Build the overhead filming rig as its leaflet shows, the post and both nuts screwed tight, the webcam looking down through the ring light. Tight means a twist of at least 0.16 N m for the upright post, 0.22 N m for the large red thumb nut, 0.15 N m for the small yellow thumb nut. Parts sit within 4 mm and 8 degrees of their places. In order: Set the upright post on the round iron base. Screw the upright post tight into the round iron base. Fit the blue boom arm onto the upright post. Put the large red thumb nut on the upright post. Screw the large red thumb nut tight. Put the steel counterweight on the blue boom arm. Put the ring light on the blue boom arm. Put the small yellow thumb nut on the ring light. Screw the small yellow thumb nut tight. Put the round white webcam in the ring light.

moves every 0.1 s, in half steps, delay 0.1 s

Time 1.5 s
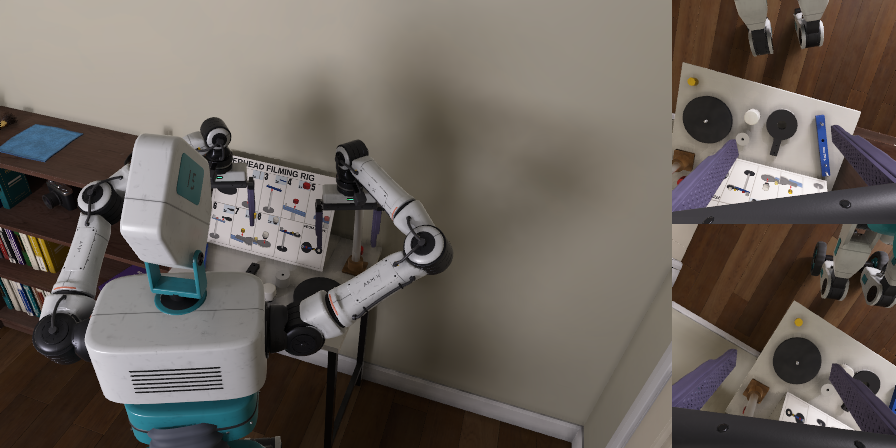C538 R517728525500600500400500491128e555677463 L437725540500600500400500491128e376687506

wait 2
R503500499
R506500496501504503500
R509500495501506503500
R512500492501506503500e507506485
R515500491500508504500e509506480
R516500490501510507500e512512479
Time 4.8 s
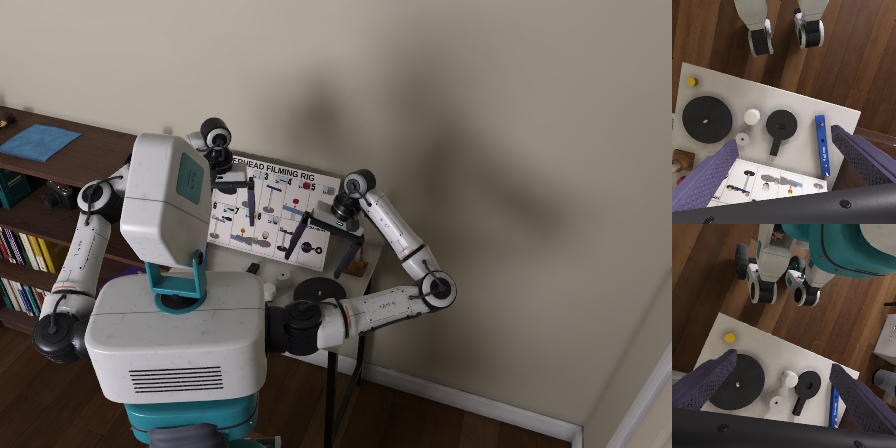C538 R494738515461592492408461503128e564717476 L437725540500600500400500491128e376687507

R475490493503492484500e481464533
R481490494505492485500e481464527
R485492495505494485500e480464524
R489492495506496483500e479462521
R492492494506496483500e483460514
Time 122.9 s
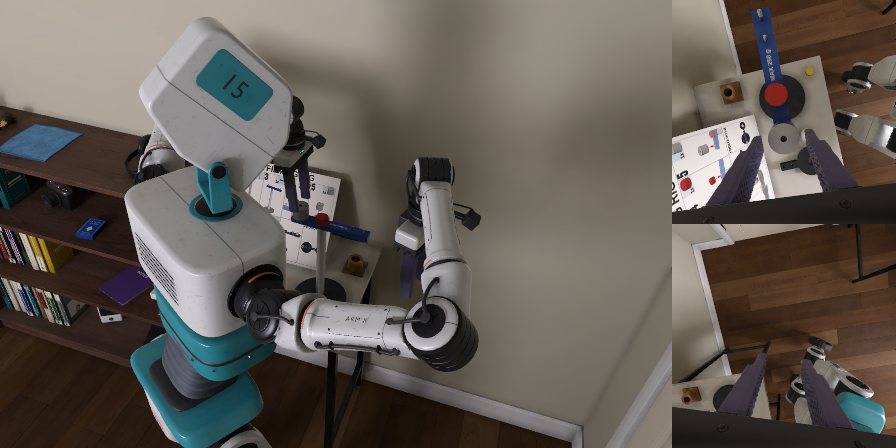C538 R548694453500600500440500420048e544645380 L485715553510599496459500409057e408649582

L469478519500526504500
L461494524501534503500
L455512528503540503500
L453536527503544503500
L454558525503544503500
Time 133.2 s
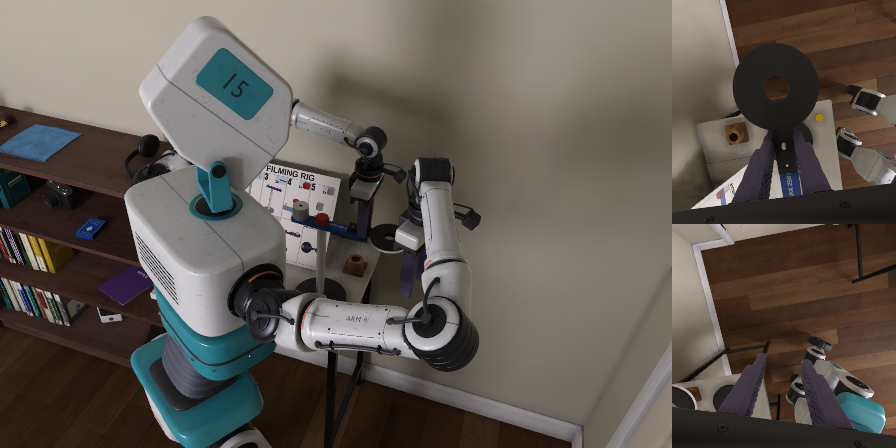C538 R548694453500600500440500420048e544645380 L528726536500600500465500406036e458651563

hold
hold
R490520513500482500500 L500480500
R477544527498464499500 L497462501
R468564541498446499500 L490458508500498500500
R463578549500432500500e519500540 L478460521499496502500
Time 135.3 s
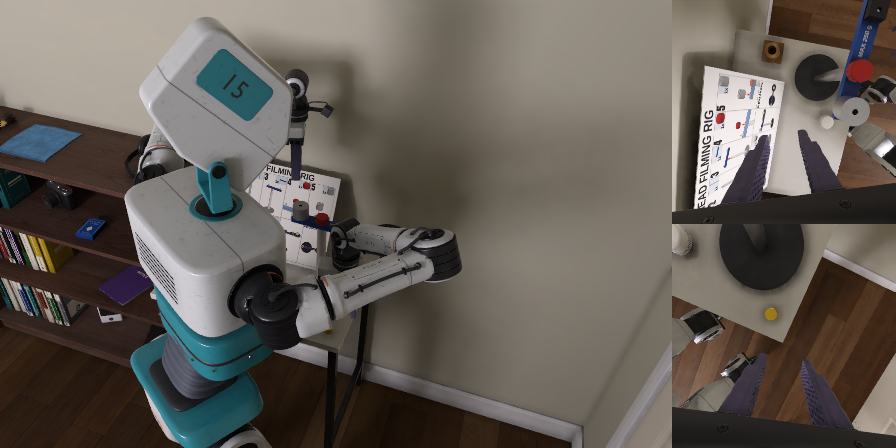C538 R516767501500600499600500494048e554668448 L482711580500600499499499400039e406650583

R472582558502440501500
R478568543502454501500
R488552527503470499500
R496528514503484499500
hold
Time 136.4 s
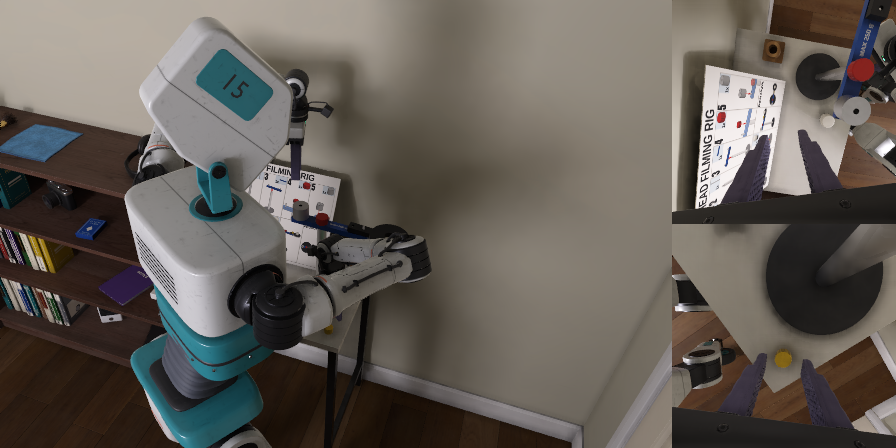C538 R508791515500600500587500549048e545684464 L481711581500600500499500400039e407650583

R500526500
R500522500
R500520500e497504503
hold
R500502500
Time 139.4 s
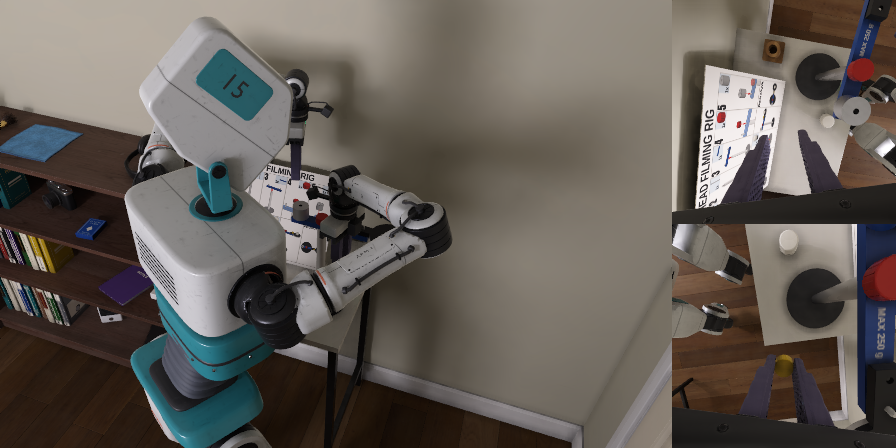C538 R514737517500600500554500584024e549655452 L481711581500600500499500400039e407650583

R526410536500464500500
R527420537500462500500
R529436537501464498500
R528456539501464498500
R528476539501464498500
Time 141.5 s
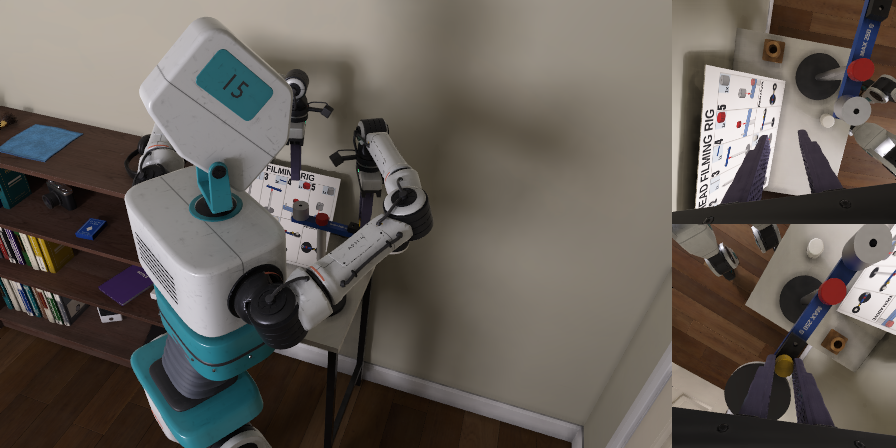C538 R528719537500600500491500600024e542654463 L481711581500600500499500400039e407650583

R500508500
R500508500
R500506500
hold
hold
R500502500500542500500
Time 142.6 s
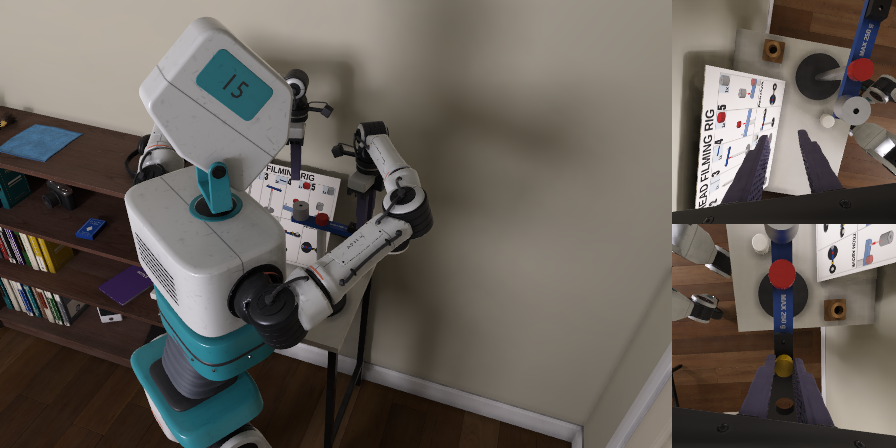C538 R528721536500600500551500586024e542653462 L481711581500600500499500400039e407650583

R500502500500602500500e492482503
R500502500500600500500
R500502500500600500500
R500502500500602500500
R500502500500602500500
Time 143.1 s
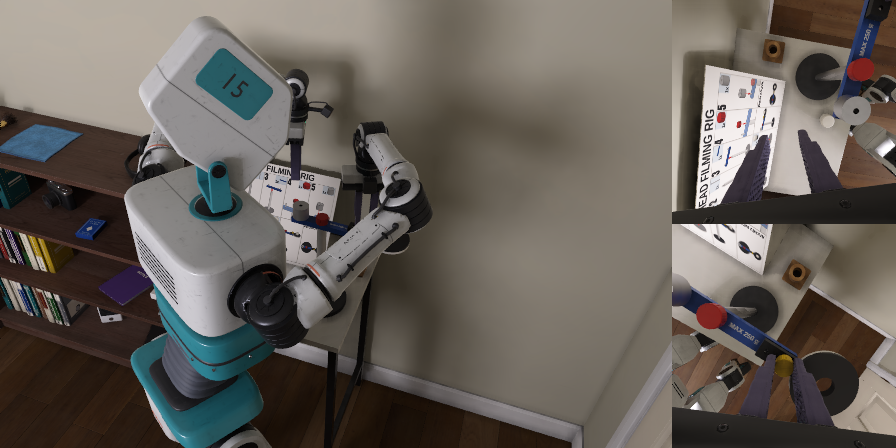C538 R528721536500600500600500507024e540649462 L481711581500600500499500400039e407650583

R500502500500602500500e488480503
R500502500500602500500
R500502500500602500500
R500502500500602500500
R500502500500602500500
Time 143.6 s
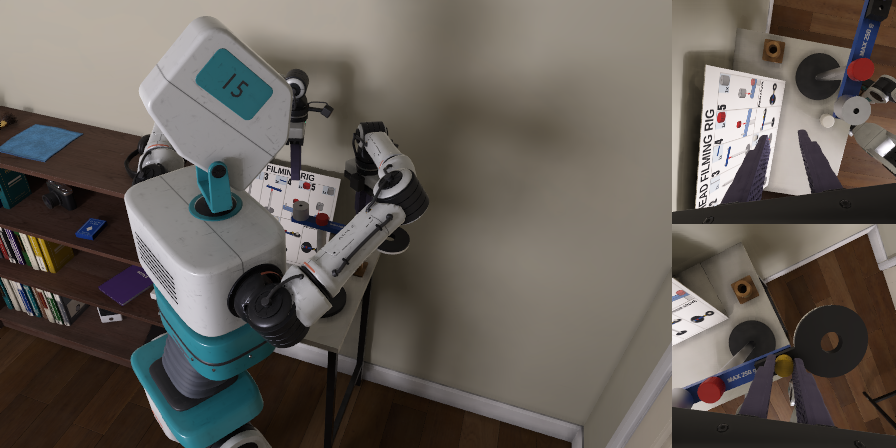C538 R528721536500600500553500415024e537644462 L481711581500600500499500400039e407650583

R500502500500602500500
R500502500500600500500
R500502500500600500500e479478504
R500502500500602500500
R500502500500602500500
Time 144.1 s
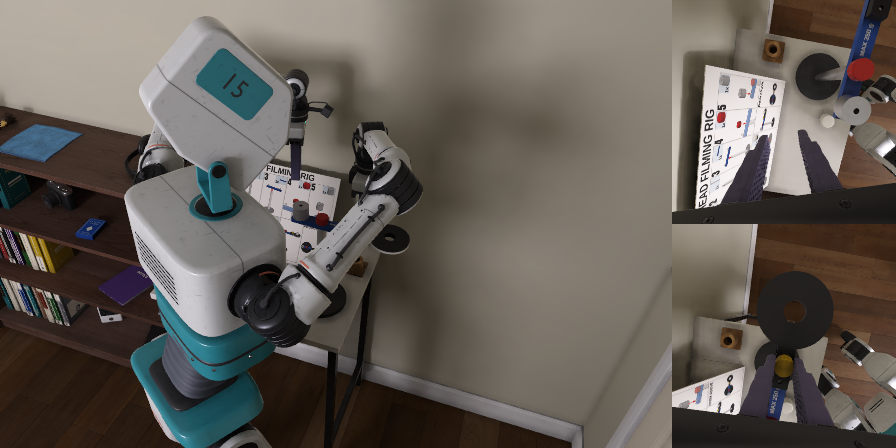C538 R528721536500600500460500408024e533639463 L481711581500600500499500400039e407650583

R500502500500594500510
R500502500500558500500
R500502500500520500500
hold
hold
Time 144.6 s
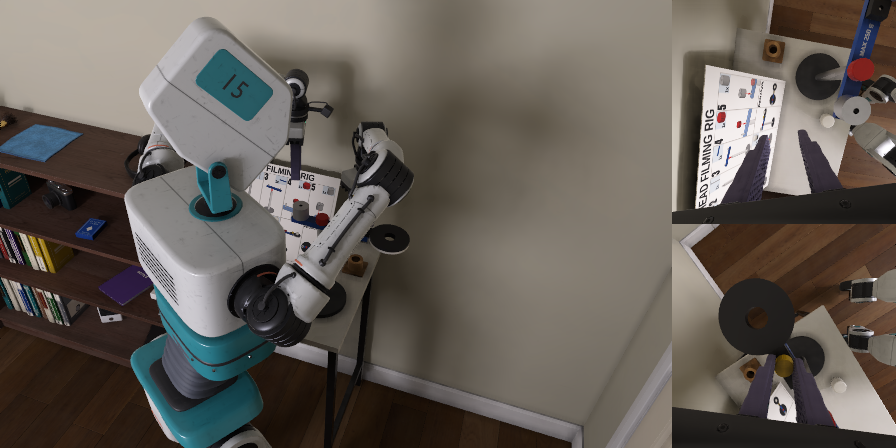C538 R528721536500600500413500451024e529636463 L481711581500600500499500400039e407650583

hold
hold
hold
R500500500500454500500
R500500500500410500500
R500500500500396500500
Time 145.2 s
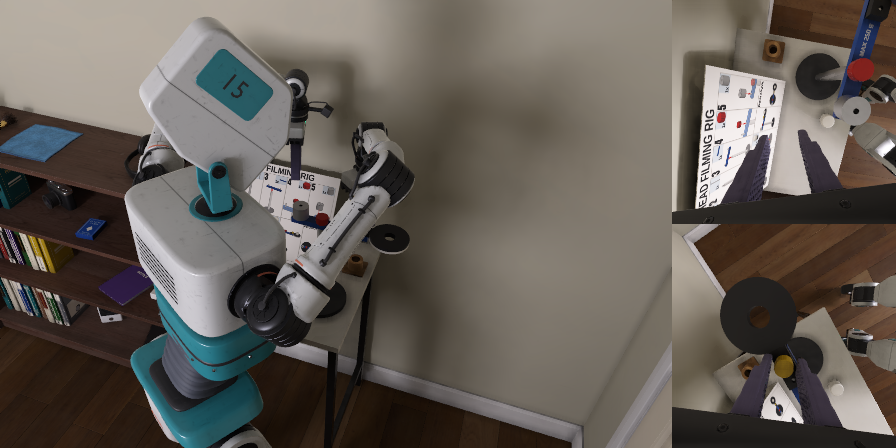C538 R528721536500600500415500447034e530636463 L481711581500600500499500400039e407650583

R500500500500394500500
R500500500500394500500
R500500500500394500500
R500500500500394500500
R500500500500394500500e511514500
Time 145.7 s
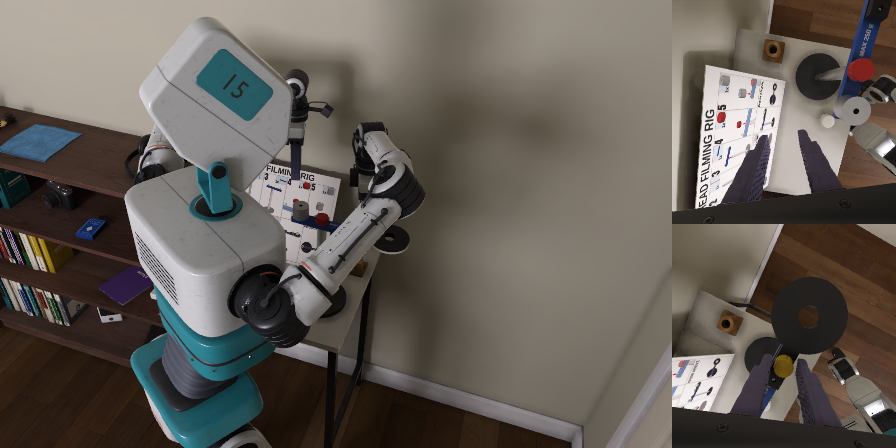C538 R528721536500600500509500400034e536642463 L481711581500600500499500400039e407650583

R500500500500394500500
R500500500500394500500
R500502500500394500500
R500502500500394500500
R500500500500394500500
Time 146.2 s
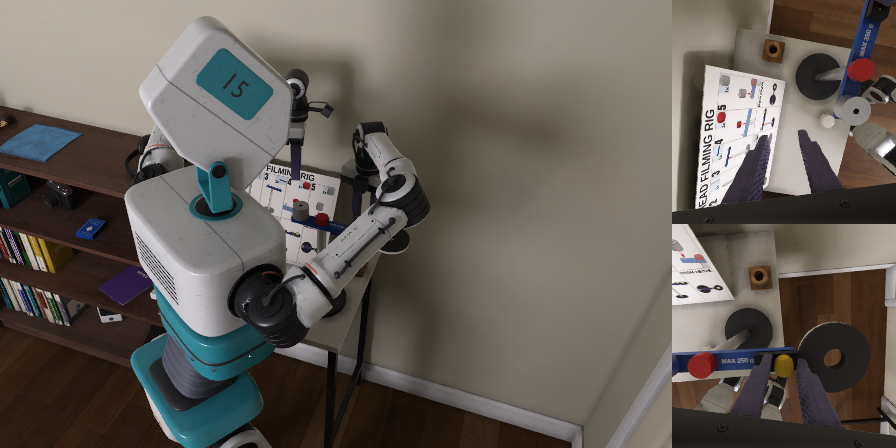C538 R528721536500600500590500456034e539647462 L481711581500600500499500400039e407650583

R500500500500394500500
R499500502500394500500e504510502
R500500500500394500500
R500500500500394500500
R500500500500394500500
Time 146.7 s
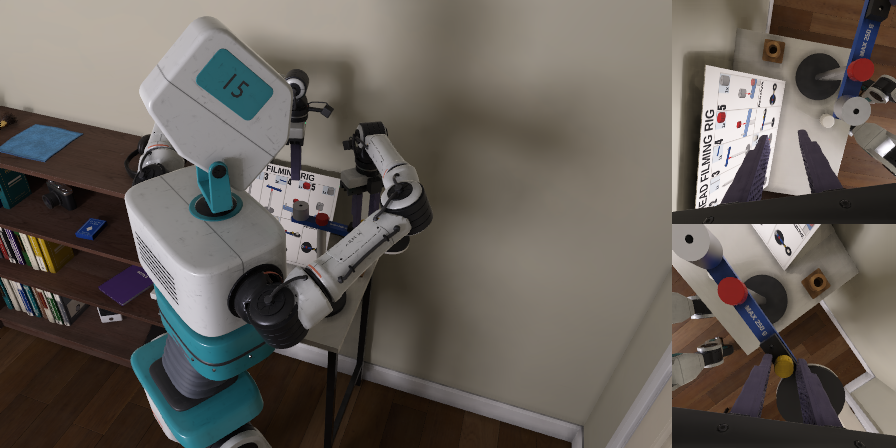C538 R528721536500600500585500553034e541651462 L481711581500600500499500400039e407650583

R500500500499394502500
R500500500498394499500
R500500500500394500500
R500500500500394500500
R500500500500394500500e502506501
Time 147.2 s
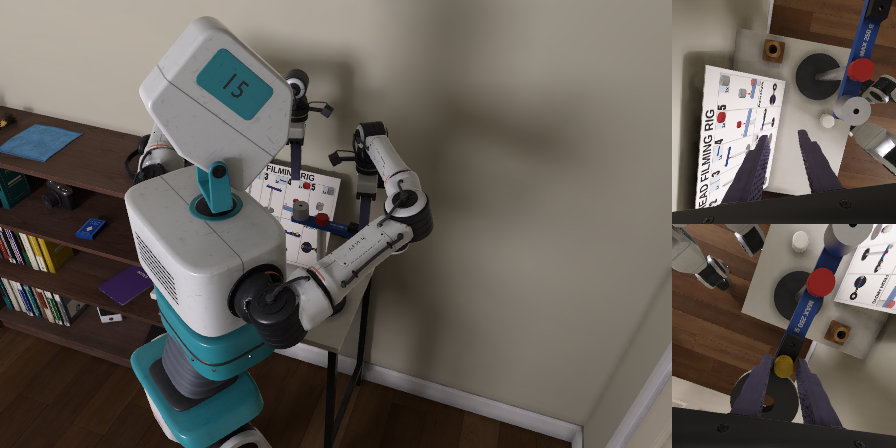C538 R528721536500600500499500600034e543656463 L481711581500600500499500400039e407650583

R500502500500394500500
R500500500500394500500
R500500500500394500500
R500500500500394500500
R500500500500402500500
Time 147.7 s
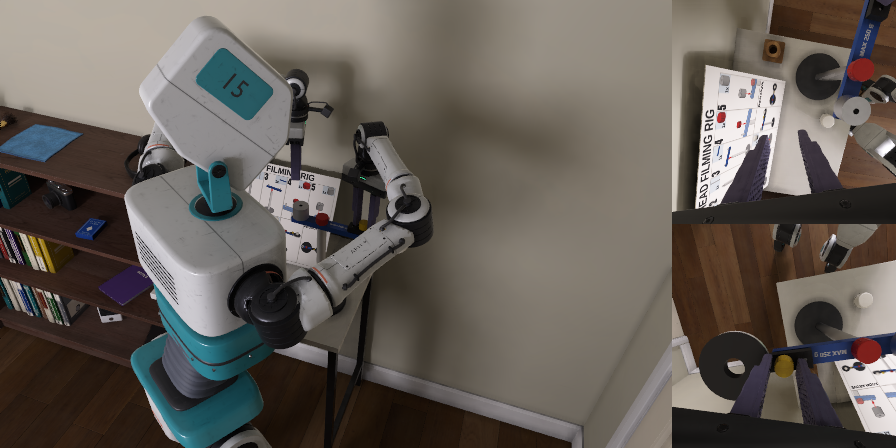C538 R528721536500600500420500561034e544659463 L481711581500600500499500400039e407650583

R500500500501440498500
R500500500501480498500
hold
R500500500500500500466
hold
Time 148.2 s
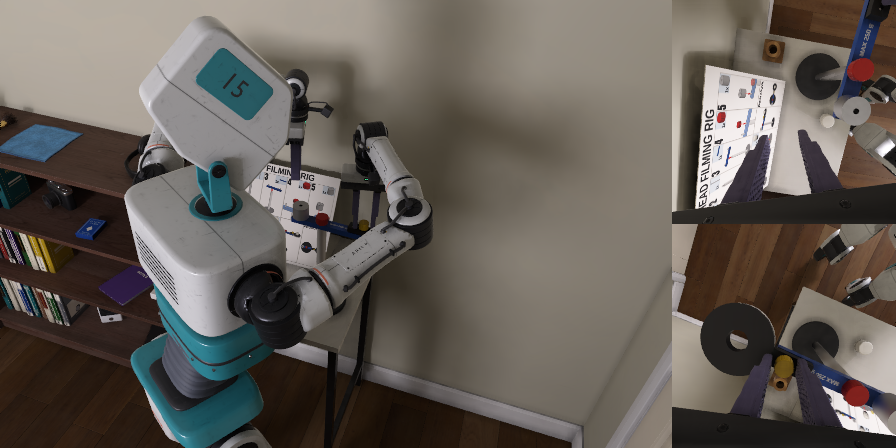C538 R528721536500600500400500507034e544660463 L481711581500600500499500400039e407650583

hold
hold
hold
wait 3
R500500500500546500500
R500500500500590500500
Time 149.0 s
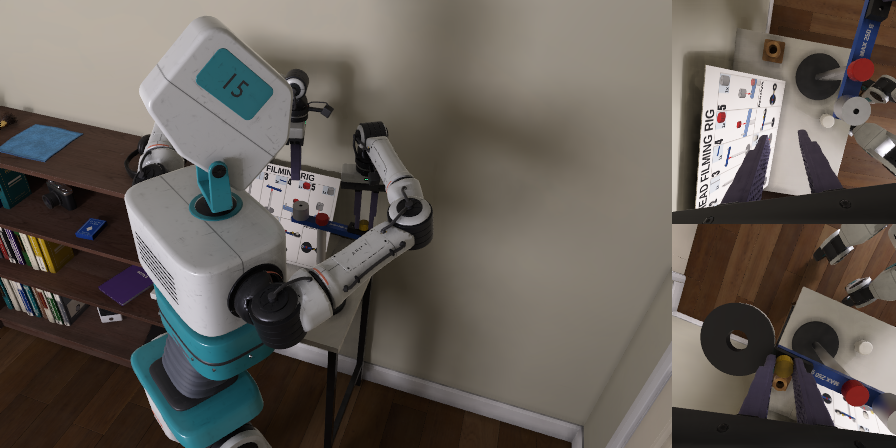C538 R528721536500600500400500507024e544660463 L481711581500600500499500400039e407650583

R500500500500604500500e496484500
R500500500500606500500
R500500500500606500500
R500500500500606500500
R500500500500606500500
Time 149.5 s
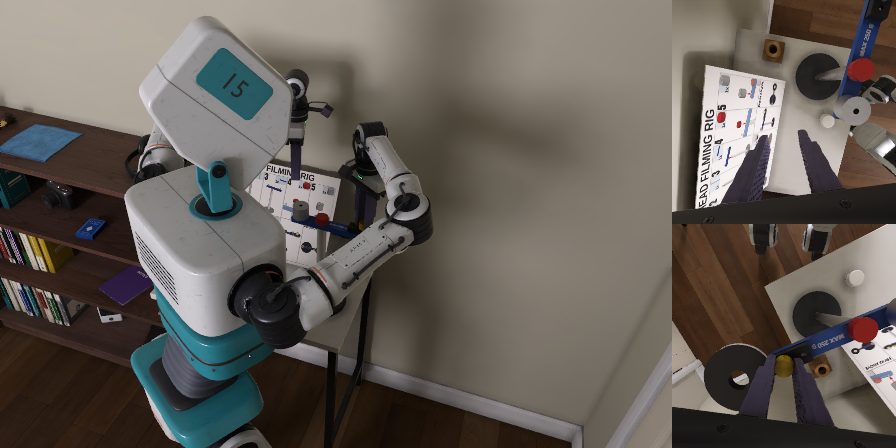C538 R528721536500600500448500585024e543657463 L481711581500600500499500400039e407650583

R500500500500606500500
R500500500500606500500e495484498
R500500500500606500500
R500500500500606500500
R500500500500606500500
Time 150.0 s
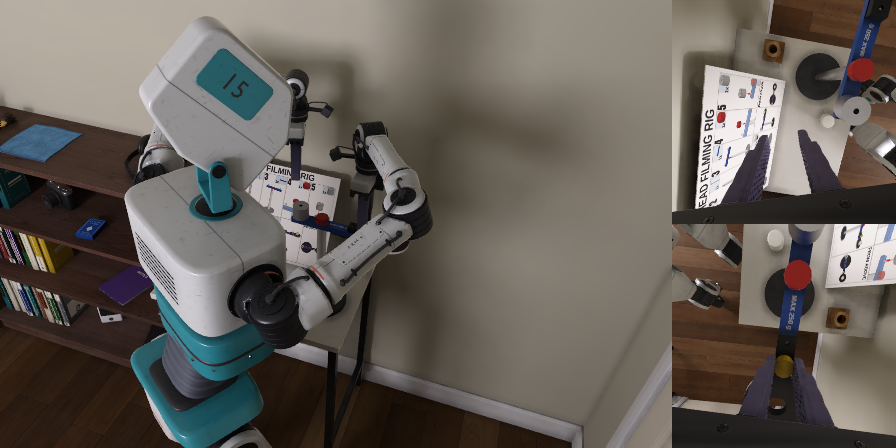C538 R528721536500600500545500589024e542654463 L481711581500600500499500400039e407650583

R500500500500606500500
R500500500500608500500e493480497
R500500500500606500500
R500500500500606500500
R500500500500606500500
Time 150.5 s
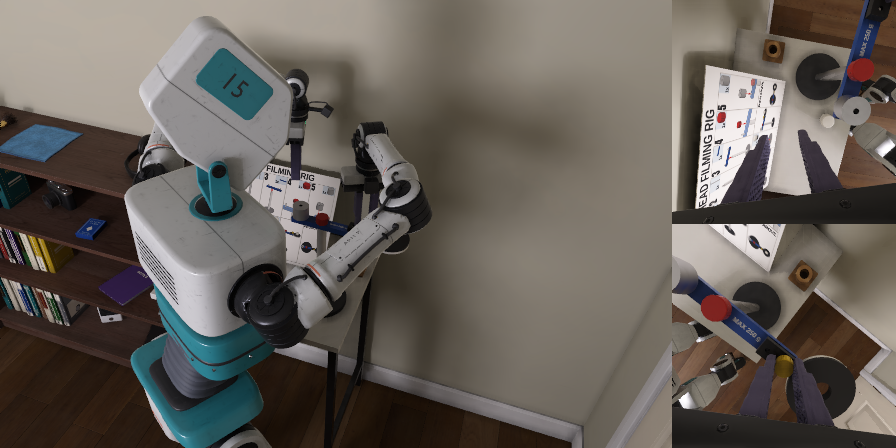C538 R528721536500600500600500509024e540650463 L481711581500600500499500400039e407650583

R500500500500606500500
R500500500500606500500
R500500500500606500500
R500500500500606500500e485476500
R500500500500606500500
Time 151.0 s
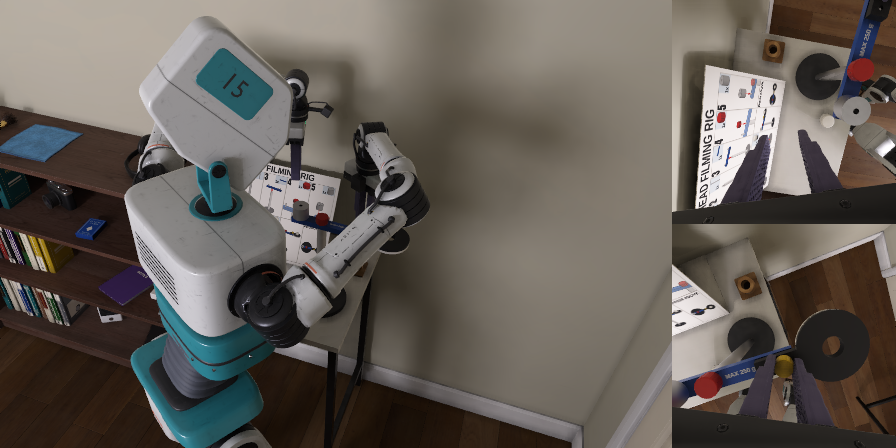C538 R528721536500600500560500420024e538646462 L481711581500600500499500400039e407650583

R500500500500606500500
R500500500500606500500
R500500500498606499500
R500500500498606499500
R500500500500606500500
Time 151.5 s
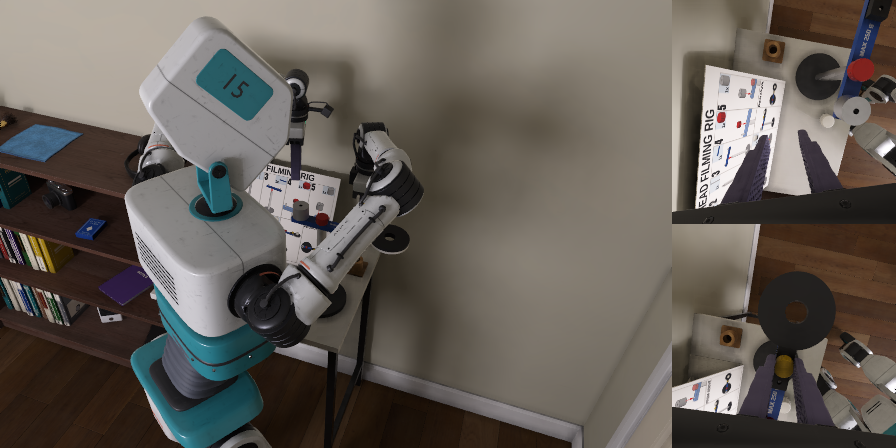C538 R528721536500600500463500407024e534640463 L481711581500600500499500400039e407650583

R500500500500600500510
R500500500498562499500
hold
R500500500500502500500
hold
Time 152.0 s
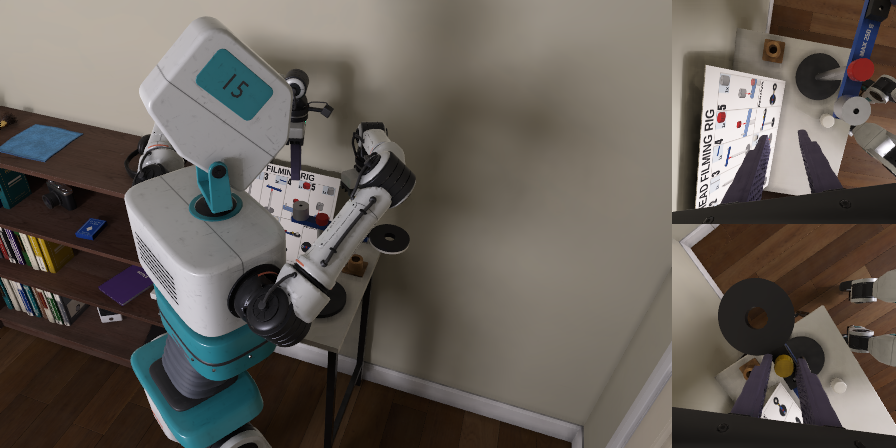C538 R528721536500600500413500451034e530636464 L481711581500600500499500400039e407650583

hold
R500500500500454500500
R500500500500410500500
R500502500500396500500
R500500500500394500500e514516498
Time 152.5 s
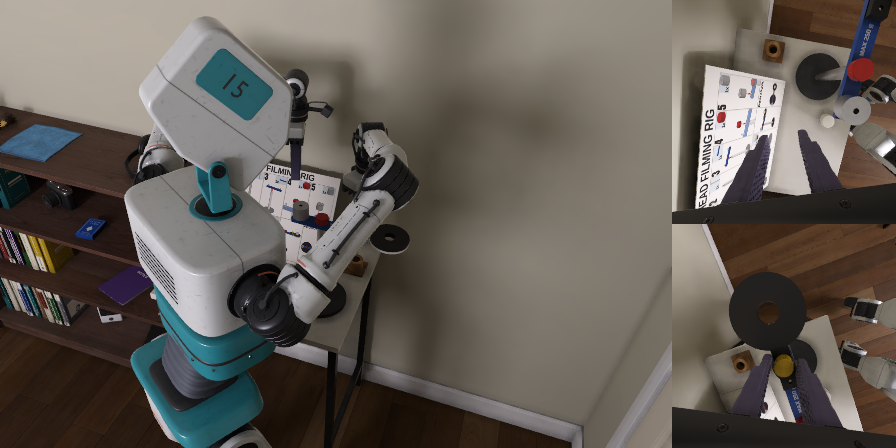C538 R528721536500600500434500425034e532638463 L481711581500600500499500400039e407650583

R500500500500394500500
R500500500500394500500
R500500500500394500500
R500500500500394500500
R500500500500394500500
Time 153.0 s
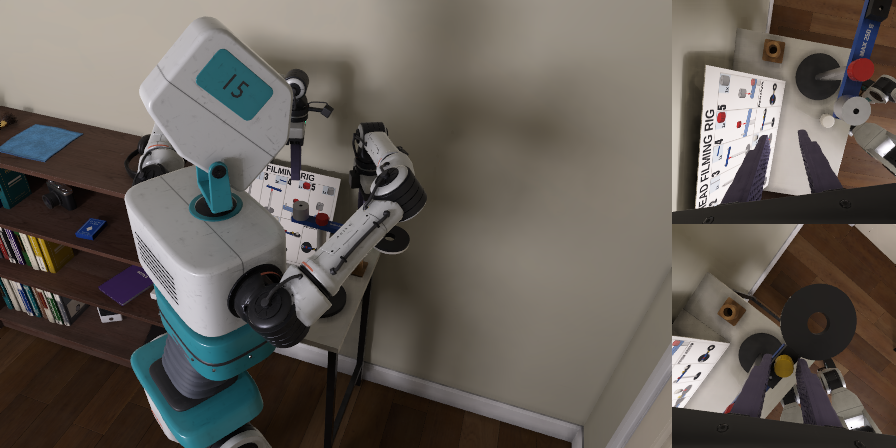C538 R528721536500600500519500402034e537644463 L481711581500600500499500400039e407650583

R500500500500394500500
R500500500500394500500
R500500500500394500500e507512499
R500502500500394500500
R500502500500394500500
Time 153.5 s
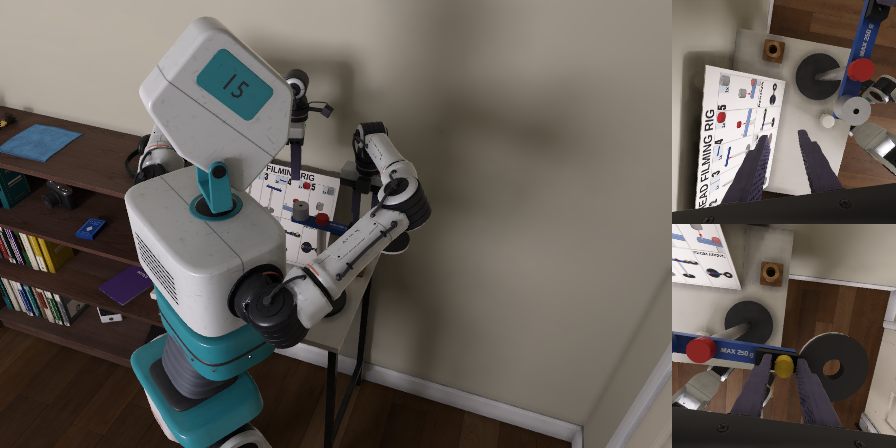C538 R528721536500600500594500465034e540649462 L481711581500600500499500400039e407650583

R500500500500394500500
R500500500500394500500
R500500500500394500500
R500500500500394500500
R500500500500394500500e504510502
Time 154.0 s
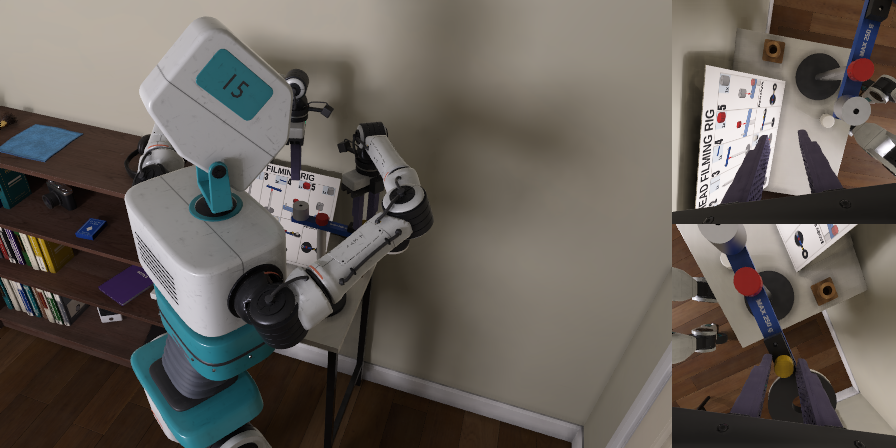C538 R528721536500600500572500569034e542653462 L481711581500600500499500400039e407650583

R500500500500394500500
R500500500500394500500
R500500500498394499500
R500500500498394499500
R500500500500394500500
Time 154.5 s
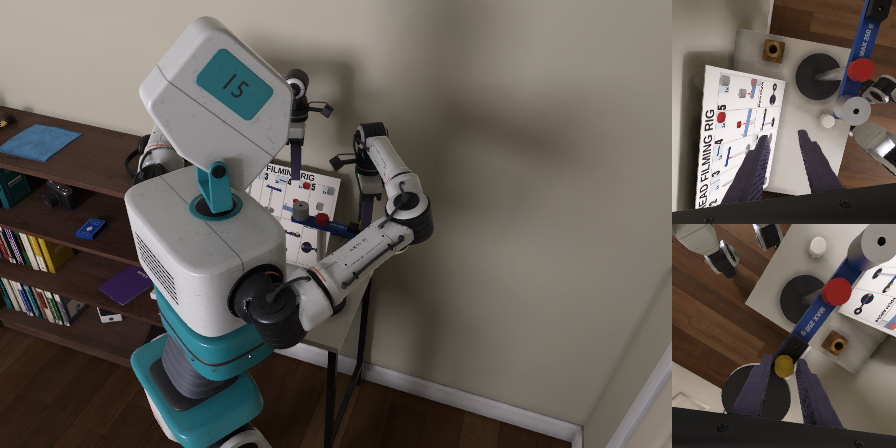C538 R528721536500600500479500598034e543657463 L481711581500600500499500400039e407650583

R500500500500394500500e502506501
R500502500500394500500
R500500500500394500500
R500500500500402500500
R500500500498438499500
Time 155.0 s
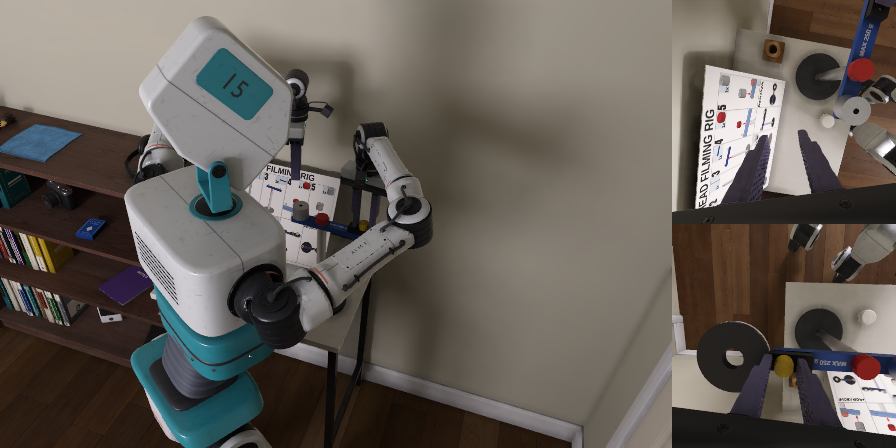C538 R528721536500600500406500534034e544660463 L481711581500600500499500400039e407650583

hold
R500500500500498500500
R500500500500500500466
hold
hold
